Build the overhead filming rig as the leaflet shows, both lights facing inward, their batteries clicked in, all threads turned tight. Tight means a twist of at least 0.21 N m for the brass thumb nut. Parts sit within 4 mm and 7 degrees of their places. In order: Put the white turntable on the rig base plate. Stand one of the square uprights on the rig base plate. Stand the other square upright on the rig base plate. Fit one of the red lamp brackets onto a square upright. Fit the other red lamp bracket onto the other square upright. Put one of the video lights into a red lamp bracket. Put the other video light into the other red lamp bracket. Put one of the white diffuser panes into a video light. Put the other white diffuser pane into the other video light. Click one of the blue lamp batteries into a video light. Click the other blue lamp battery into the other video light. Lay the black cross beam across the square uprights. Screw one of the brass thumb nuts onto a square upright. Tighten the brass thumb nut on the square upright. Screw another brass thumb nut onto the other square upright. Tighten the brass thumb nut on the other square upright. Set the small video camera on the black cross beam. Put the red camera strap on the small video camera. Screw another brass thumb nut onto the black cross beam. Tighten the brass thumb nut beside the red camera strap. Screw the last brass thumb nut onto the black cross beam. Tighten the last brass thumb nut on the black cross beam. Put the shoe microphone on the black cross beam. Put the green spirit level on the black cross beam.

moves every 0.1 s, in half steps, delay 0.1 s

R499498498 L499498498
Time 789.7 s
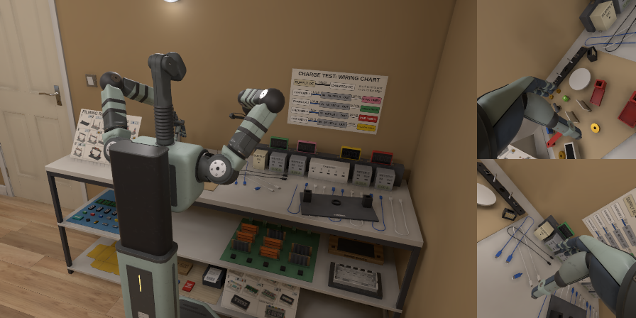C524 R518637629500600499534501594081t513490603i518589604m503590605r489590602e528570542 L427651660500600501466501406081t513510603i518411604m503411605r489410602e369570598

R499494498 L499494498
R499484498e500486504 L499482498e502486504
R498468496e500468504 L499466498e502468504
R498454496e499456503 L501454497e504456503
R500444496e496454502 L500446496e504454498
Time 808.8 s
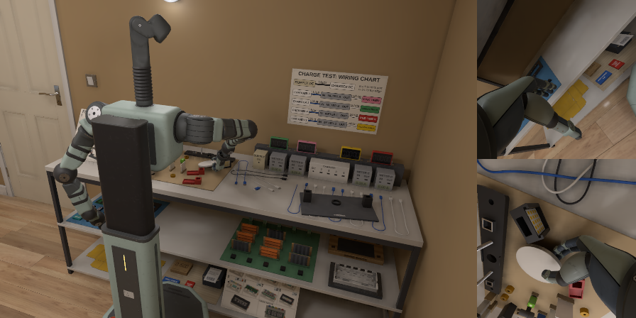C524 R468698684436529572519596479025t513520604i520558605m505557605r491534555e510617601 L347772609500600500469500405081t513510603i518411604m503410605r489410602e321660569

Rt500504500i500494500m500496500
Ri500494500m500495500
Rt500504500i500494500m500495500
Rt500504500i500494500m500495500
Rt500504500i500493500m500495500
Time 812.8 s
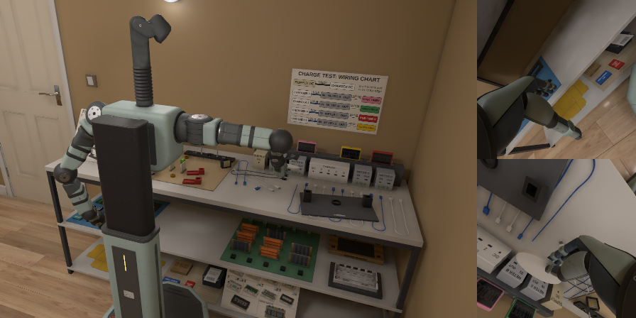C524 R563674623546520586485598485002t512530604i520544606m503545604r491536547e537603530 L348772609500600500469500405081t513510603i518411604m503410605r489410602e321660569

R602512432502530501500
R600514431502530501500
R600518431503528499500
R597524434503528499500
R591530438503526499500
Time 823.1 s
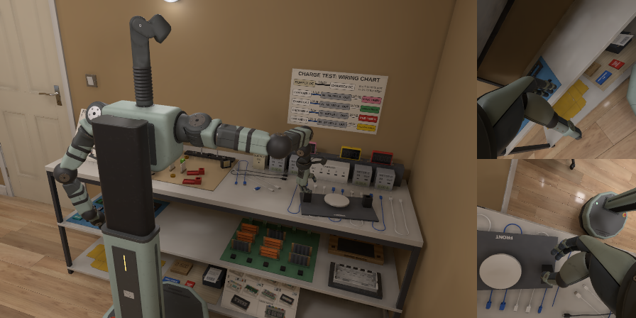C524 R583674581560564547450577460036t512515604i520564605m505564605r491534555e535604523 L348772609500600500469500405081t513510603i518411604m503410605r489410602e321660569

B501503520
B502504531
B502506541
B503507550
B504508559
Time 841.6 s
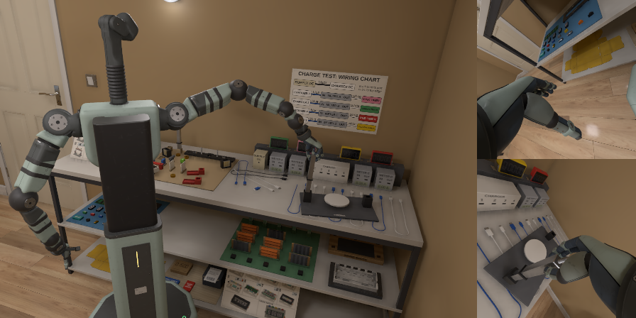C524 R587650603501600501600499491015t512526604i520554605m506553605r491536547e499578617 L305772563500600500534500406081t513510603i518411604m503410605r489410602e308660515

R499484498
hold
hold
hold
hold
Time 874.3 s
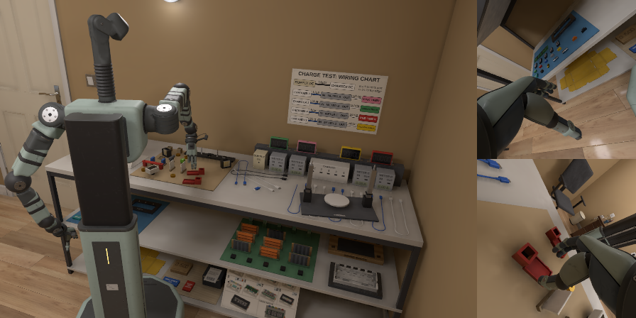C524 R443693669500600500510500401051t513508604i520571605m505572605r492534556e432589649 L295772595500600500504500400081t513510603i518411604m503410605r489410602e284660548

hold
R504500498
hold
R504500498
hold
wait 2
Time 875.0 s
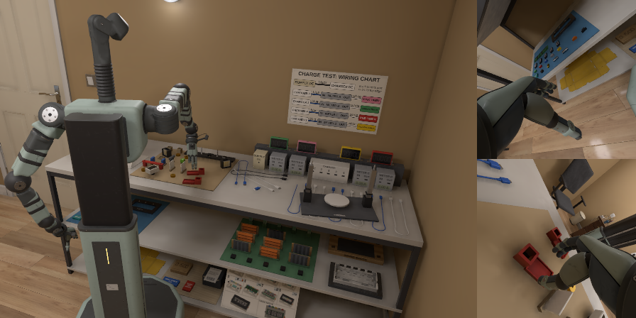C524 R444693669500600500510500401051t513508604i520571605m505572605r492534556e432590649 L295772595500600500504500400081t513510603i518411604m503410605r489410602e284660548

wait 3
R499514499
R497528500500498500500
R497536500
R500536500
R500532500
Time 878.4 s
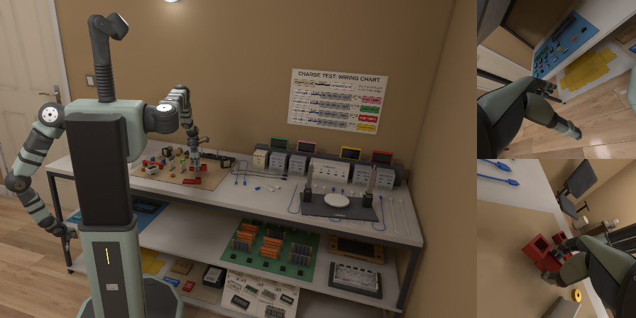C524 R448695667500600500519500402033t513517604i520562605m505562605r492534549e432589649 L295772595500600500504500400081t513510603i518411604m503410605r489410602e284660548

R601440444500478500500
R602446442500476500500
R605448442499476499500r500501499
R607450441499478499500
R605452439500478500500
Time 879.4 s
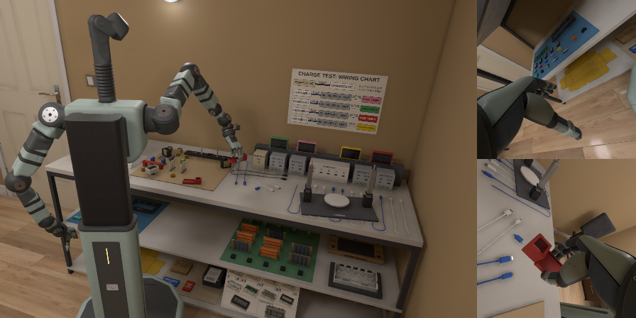C524 R503667637500600500557500418033t513517604i520562605m505562605r492536546e445564638 L296772595500600500504500400081t513510603i518411604m503410605r489410602e284660548

R607458441501476499500
R607458441501474499500
R607458441499472499500
R607456441499472499500
R607456441501472499500
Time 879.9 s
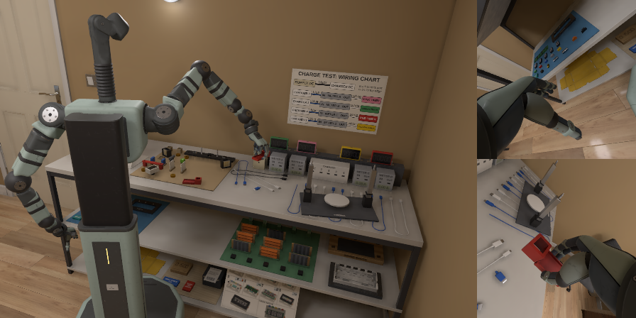C524 R531656621500600500575500434033t513517604i520562605m505562605r492536546e458560630 L296772595500600500504500400081t513510603i518411604m503410605r489410602e284660548

R607456441501470499500
R607458441501466499500
R608458442501464499500
R605462442501462499500
R600468445500462497500
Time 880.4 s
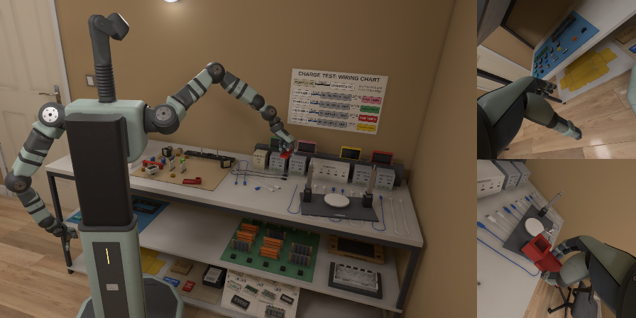C524 R560645606499600500591501458033t513517604i520562605m505562605r492536546e475560616 L296772595500600500504500400081t513510603i518411604m503410605r489410602e284660548

R589480451500464497500
R572494460500470500500
R553506470500480500500
R536514479501490499500t501520495
R521518486
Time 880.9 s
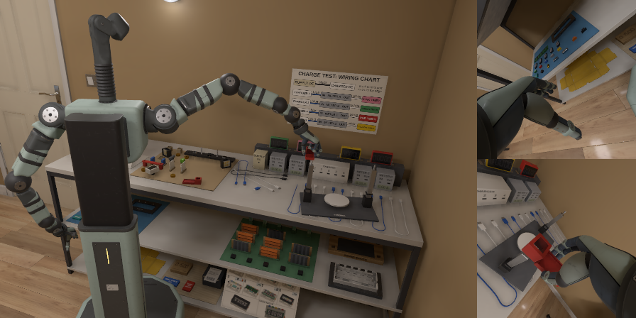C524 R582642595499600500599501485033t513517604i520562605m505562605r492536546e490569599 L296772595500600500504500400081t513510603i518411604m503410605r489410602e284660548

R508520494
R501516499
hold
R499500499
hold
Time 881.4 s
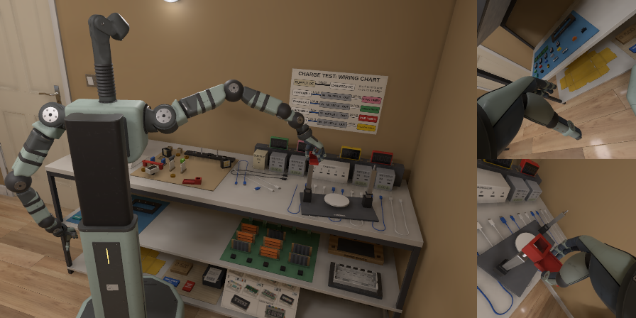C524 R585646593500600500599500487033t512517604i520562605m505562605r492536546e493574596 L296772595500600500504500400081t513510603i518411604m503410605r489410602e284660548

hold
hold
hold
R494496500
hold
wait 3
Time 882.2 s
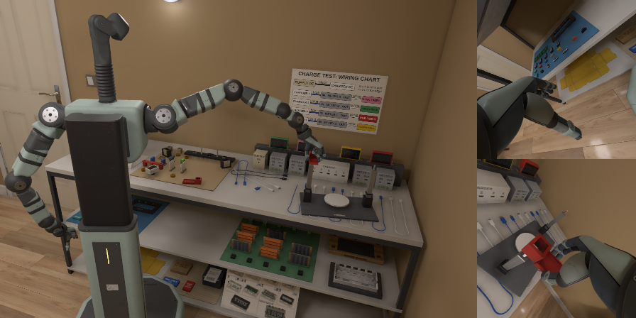C524 R585646593500600500599500487033t512517604i520562605m505562605r492536546e493573597 L296772595500600500504500400081t513510603i518411604m503410605r489410602e284660548

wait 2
R497504500503498497500
R497510500506498497500
R497518497506498497500
R499524499
R499526499
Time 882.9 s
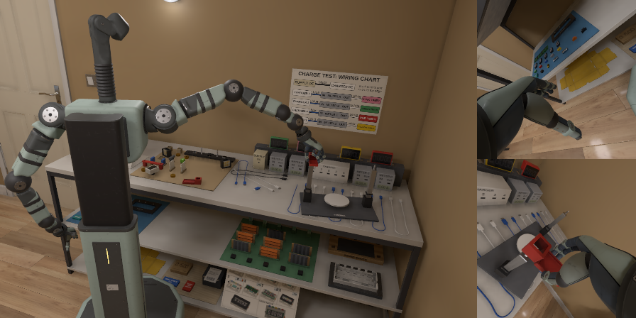C524 R585649593501600503599499488033t512517604i520562605m505562605r492536546e493574596 L296772595500600500504500400081t513510603i518411604m503410605r489410602e284660548

R497524500
R497514497
hold
hold
R497496500
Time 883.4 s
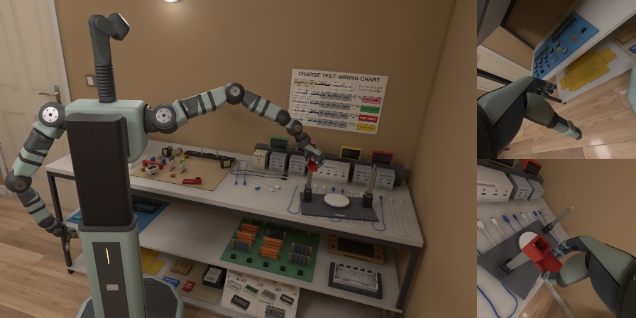C524 R585654593502600503599499488033t512517604i520562605m505562605r492536546e494576596 L296772595500600500504500400081t513510603i518411604m503410605r489410602e284660548

hold
hold
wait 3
R496500499501506501500
R494502500501512501500
R494504500501512501500
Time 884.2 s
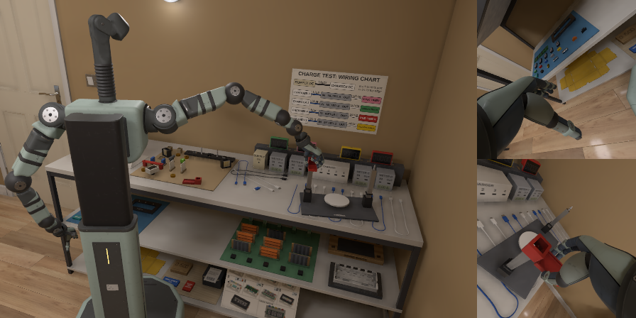C524 R585654593501600504599499485033t512517604i520562605m505562605r492536546e494576596 L296772595500600500504500400081t513510603i518411604m503410605r489410602e284660548

R496506499500510500500
R497510500
R499512499
hold
hold
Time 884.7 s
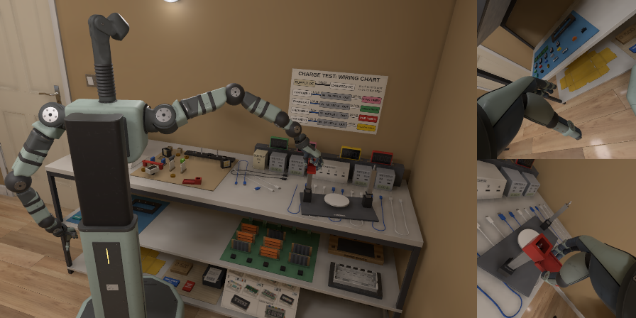C524 R584657593501600504598500480033t512517604i520562605m505562605r492536546e494577597 L296772595500600500504500400081t513510603i518411604m503410605r489410602e284660548

hold
hold
hold
hold
R497486500
R499476499
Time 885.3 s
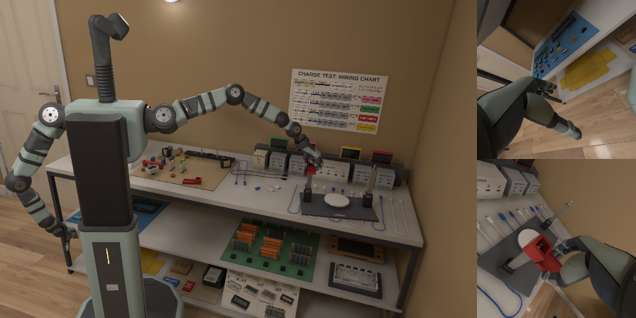C524 R584657593501600504598499480033t512517604i520562605m505562605r492536546e494578597 L296772595500600500504500400081t513510603i518411604m503410605r489410602e284660548

R497480497
R497490497
hold
hold
hold
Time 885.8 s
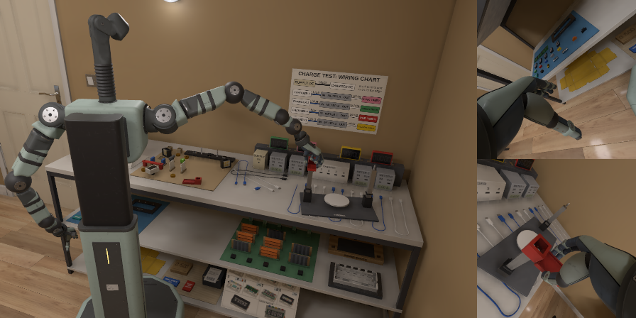C524 R584653593501600504598500480033t512517604i520562605m505562605r492536546e494576597 L296772595500600500504500400081t513510603i518411604m503410605r489410602e284660548

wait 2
R497500500500496500500
R499504501499492499500
R500508500499492499500
R499508501
R499508501
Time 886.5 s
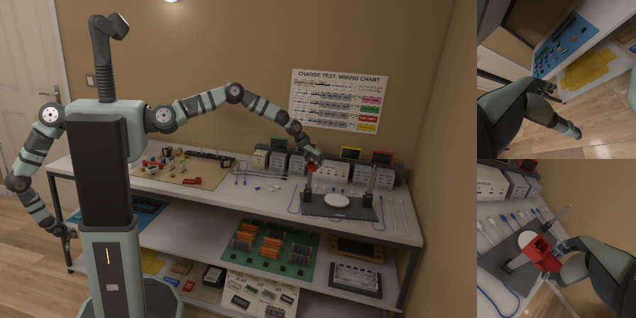C524 R584655593502600503599499484033t512517604i520562605m505562605r492536546e494576597 L296772595500600500504500400081t513510603i518411604m503410605r489410602e284660548

R499508499
Rt503520495m500491498
hold
hold
R497498500
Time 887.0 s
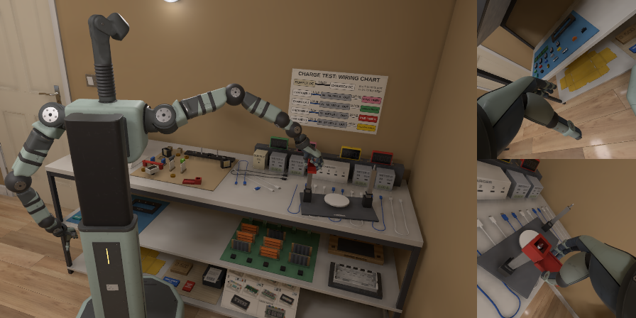C524 R585657593502600503599499484033t513517604i520562605m505562605r492536546e495578597 L296772595500600500504500400081t513510603i518411604m503410605r489410602e284660548

hold
hold
hold
hold
R499516499
R499534499
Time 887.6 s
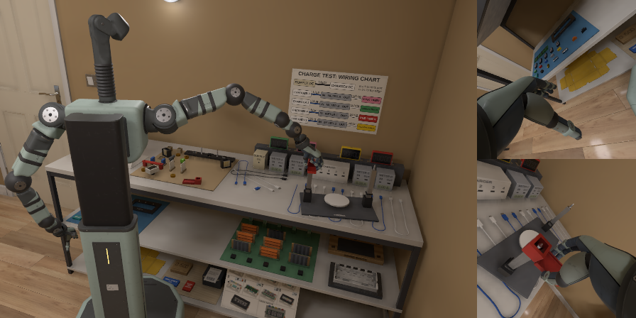C524 R585657594502600503599499484033t513517604i520562605m505562605r492536546e494578597 L296772595500600500504500400081t513510603i518411604m503410605r489410602e284660548

R499546499
R499550499
R497556497
R497560494
R498564493
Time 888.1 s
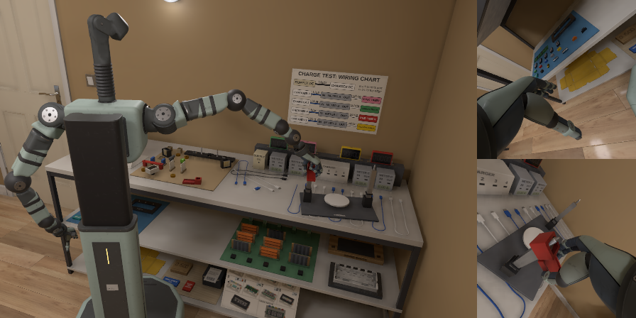C524 R585666594502600504599498485033t513517604i520562605m506562605r492536546e497584596 L295772595500600500504500400081t513510603i518411604m503410605r489410602e284660548

R500558494t500515496i499492499m499489497
R494568500t498488504i501506502m500504502r500498510
R499582499t498484504r500498511
R509500502500500503500t498483504i501507502r499499511
R513512504502500504500t499495501r499502511
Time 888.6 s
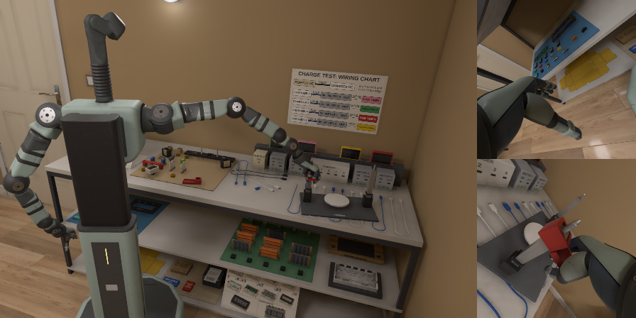C524 R585674593507600500599493484021t513523604i520557605m505557605r493531548e498592594 L295772595501600501504500400081t513510603i518411604m503410605r489410602e284660548

Rt500501500r499502508 L507494501
Ri500499500r499504510
Rt500502499i500498499r499505510
hold
Rr499506510
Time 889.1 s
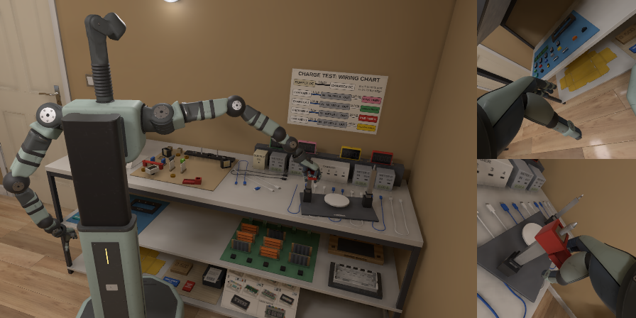C524 R585672593507600499598493483027t512519605i520559606m505559605r492530551e498591596 L295772595501600500504500400081t513510603i518411604m503410605r489410602e284660548

hold
Rr498506511
R513526504
Rr498506512
hold
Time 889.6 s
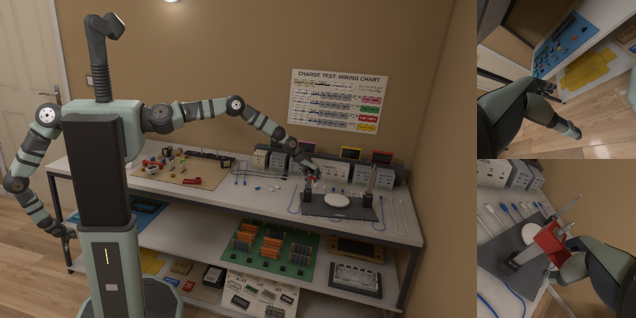C524 R585672593508600499598492483026t512520604i520559605m505559605r493532552e498590596 L295772595501600500504500400081t513510603i518411604m503410605r489410602e284660548

Rr498507512
Rr498507513
Rr498507513
Rr498507513
Rt500499500i500502500m500502500r498508513
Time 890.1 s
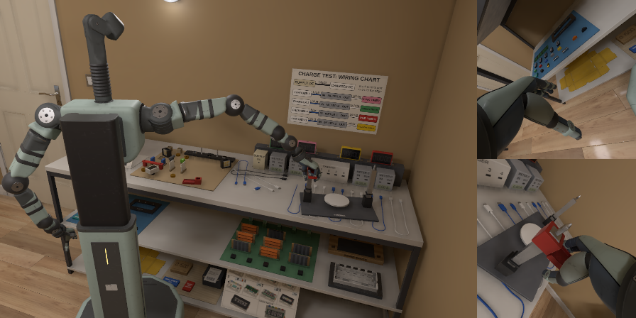C524 R585671592508600498598492482026t512520604i520559605m505559605r492532552e498590596 L295772595501600501504500400081t513510603i518411604m503410605r489410602e284660548

R516534506t500495500i500506500m500505500r498508514
Rt500492500i500509500m500508500
R516532506t500490500i500510500m500510500
R516530506t500491500i500507500m500508500
R516528506r498507514
R516524506r498507515
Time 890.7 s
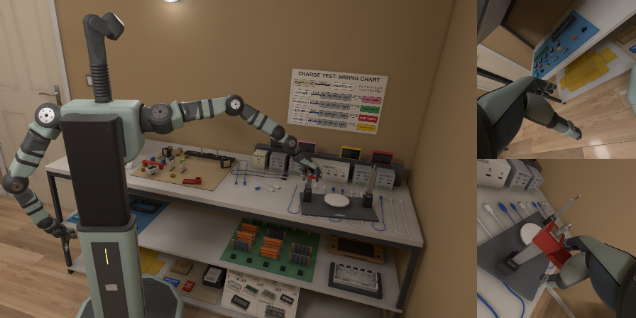C524 R584671593508600498598492482048t512509604i520570605m505570606r492533552e498590596 L295772595501600500504500400081t513510603i518411604m503410605r489410602e284660548

R519516506505492510500
R519506509503488511500
R519500509505488510500r498508515
R522492512503488508500
R523484513503486508500
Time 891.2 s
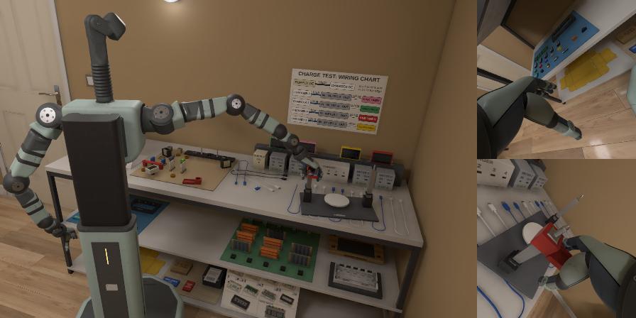C524 R584670593503600499599497484052t512507604i520571605m505571606r492532554e498589595 L295772595501600500504500400081t513510603i518411604m503410605r489410602e284660548

R523478513502484507500
R522484512r499509511
Rr501498495
Rr501495491
hold
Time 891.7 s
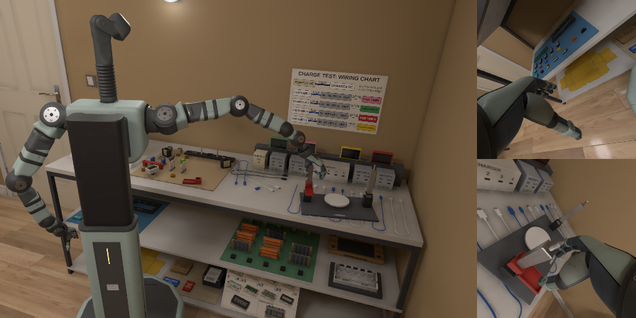C524 R588668595498600500600502491052t512507604i520571605m505571606r490539567e498588593 L296771595500600500504500400081t513510603i518411604m503410605r489410602e284660548

Rr501499495
R499500499r501499496
Rr501499497
hold
hold
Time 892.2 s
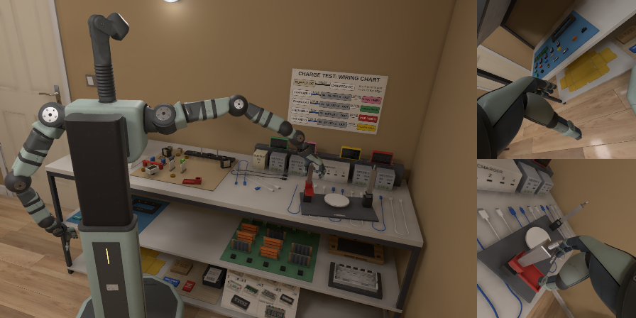C524 R587667595498600500600502491052t512507604i520571605m505571606r492535556e498588593 L296771595500600500504500400081t513510603i518411604m503410605r489410602e284660548

hold
hold
hold
hold
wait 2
R499498499
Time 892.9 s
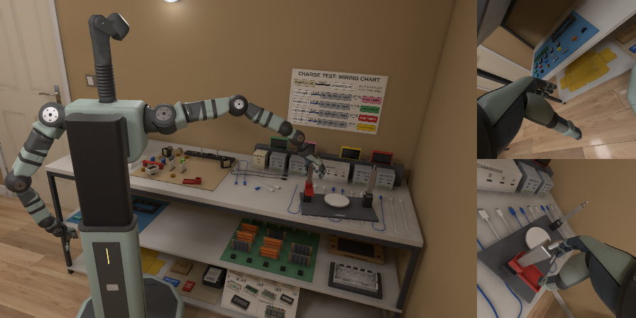C524 R587667595498600500600502491052t512507604i520571605m505571606r492534556e498588593 L296772595500600500504500400081t513510603i518411604m503410605r489410602e284660548

hold
R499500499
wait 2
R497478497
R494458497500502500500
R474438498500510500500
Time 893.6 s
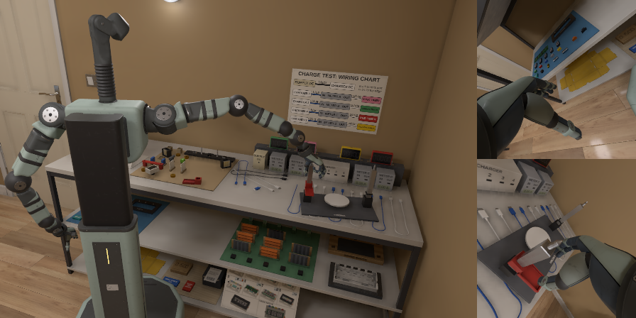C524 R588666594498600500600502491052t512507604i520571605m505571606r492534556e498588593 L296772595500600500504500400081t513510603i518411604m503410605r489410602e284660548

R452432496500522500500
R425442504500536500500
R404466512500548500500
R389496523499554501500
R381520532499556501500
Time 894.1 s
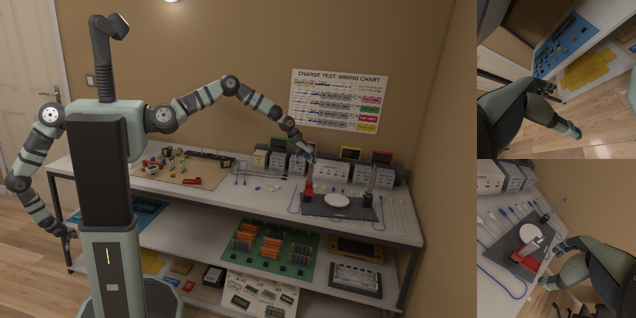C524 R573652595499600502595501467052t512507604i520571605m505571606r492534556e487568605 L295772595500600500504500400081t513510603i518411604m503410605r489410602e284660548

R378532537499556501500
R378534540499552501500
R378532540499548501500
R377530542499546501500
R379524543499542501500
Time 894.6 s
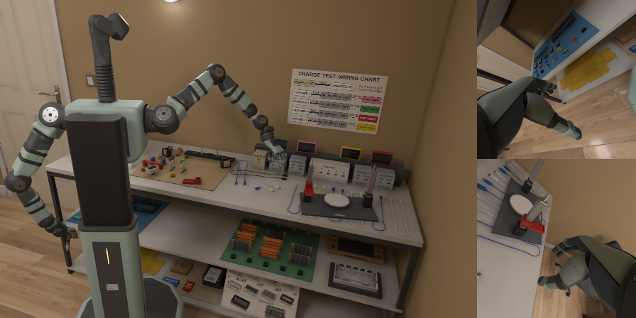C524 R542659605500600501569501427052t512507604i520571605m505571606r492534556e472561620 L296772595500600500504500400081t513510603i518411604m503410605r489410602e284660548

R379520543499540501500
R379518543499538501500
R379516543499536501500
R380516544500534500500
R380516544501534501500
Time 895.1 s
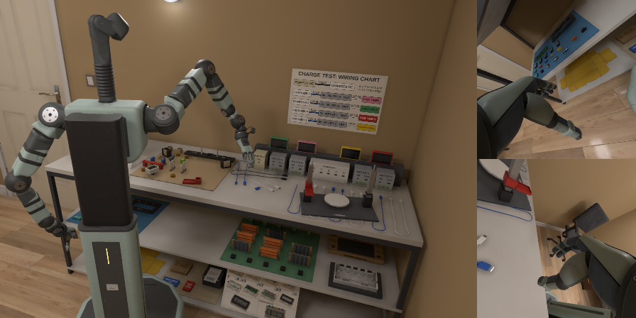C524 R510664617500600500538500408052t512507604i520571605m505571606r492534556e461558627 L296772595500600500504500400081t513510603i518411604m503410605r489410602e284660548

R380516544500532503500
R381518543500530503500
R381522543499528501500
R383528541500528500500
R386538541500526500500
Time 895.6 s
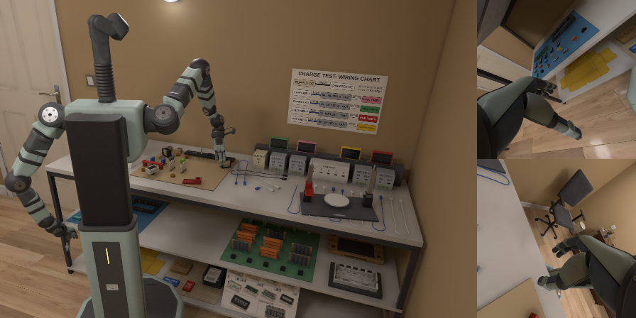C524 R478669629500600500511500401052t512507604i520571605m505571606r492534556e456559630 L295772595500600500504500400081t513510603i518411604m503410605r489410602e284660548

R390546540501524501500e486540533
R395556537501518501500e483552539
R407564533501514501500e482562540
R426562524
R447552516
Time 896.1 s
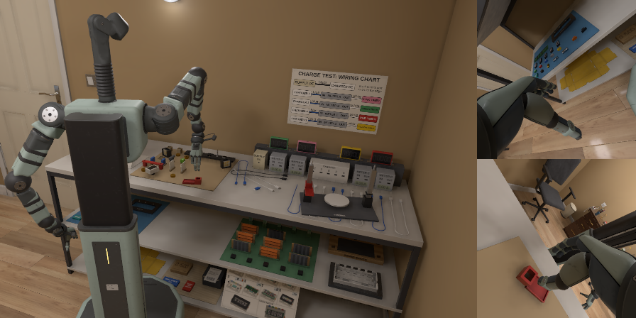C524 R450683640501600500492500400052t512507604i520571605m505571606r492534556e452571639 L295772595500600500504500400081t513510603i518411604m503410605r489410602e284660548

R466540510
R482530505
R493518502
hold
hold
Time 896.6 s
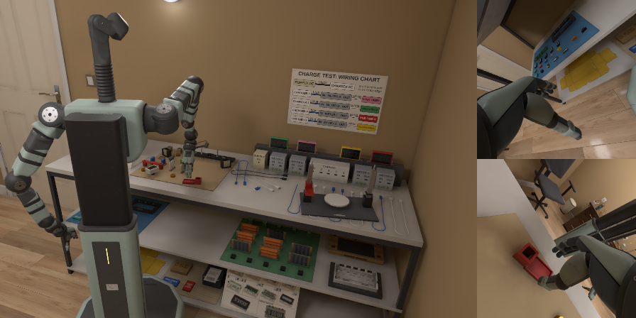C524 R441693643500600500491500400052t512507604i520571605m505571606r492534556e448580644 L295772595500600500504500400081t513510603i518411604m503410605r489410602e284660548

hold
hold
hold
R503498497
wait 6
R500514500499500501500
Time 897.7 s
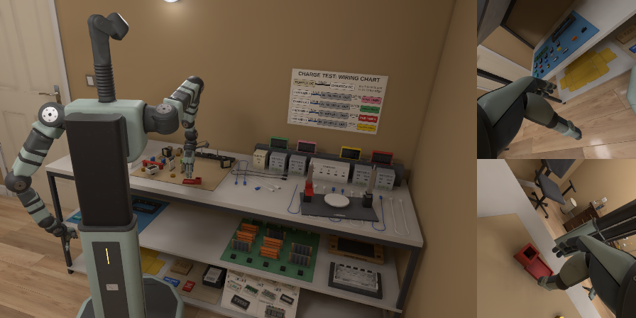C524 R442693643500600500491500400052t512507604i520571605m505571606r492534556e448580644 L295772595500600500504500400081t513510603i518411604m503410605r489410602e284660548

R500530500
R499538499
R499536499500498500500
R500532500
R501526499500500500500
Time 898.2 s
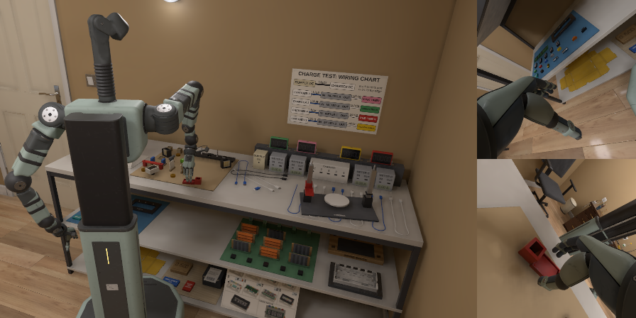C524 R441700643500600499492499400052t512507604i520571605m505571606r492534556e447587646 L295772595500600500504500400081t513510603i518411604m503410605r489410602e284660548

R500514497
hold
hold
hold
Rt500504500i500496500m500496500
Rt500508500i500493500m500493500
